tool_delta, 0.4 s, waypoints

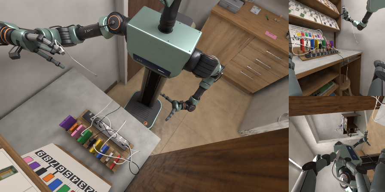R -277 428 376, 97 9 -21, -8 99 7, 47, tips 0 -9 143, 12 104 128, -12 6 143. L 242 901 359, -97 -20 -12, -13 5 99, 126, tips 0 96 132, 12 -103 128, -12 -103 128. Base. Camera 1848, 11 90 43, 99 -12 0

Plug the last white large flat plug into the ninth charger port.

R402526590456478517485t500512494i500500500m500485493 L500500500500500500500t500500500i500500500m500500500 B500500500
